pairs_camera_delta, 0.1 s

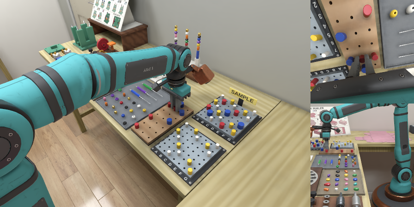R 84 14 823, 6 76 64, -66 -46 60, 15. Camera 565, -6 -76 -65

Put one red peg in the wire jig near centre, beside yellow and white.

position x=-1 y=-4 z=-3 rotation rx=+0.1 ry=+0.0 rz=+0.0 grip=-15
